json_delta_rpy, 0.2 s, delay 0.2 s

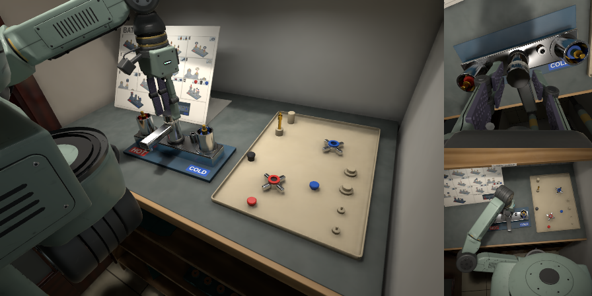R 524 167 136, 0 0 -100, -14 -99 0, 43. Base. Camera 190 -288 403, 61 53 -59, 61 -79 -9

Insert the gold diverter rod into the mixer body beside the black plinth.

{"arm": {"position": {"x": 6.0, "y": -5.3, "z": 12.8}, "rotation": {"roll": -0.5, "pitch": -1.7, "yaw": 2.3}, "grip": 0.18}}
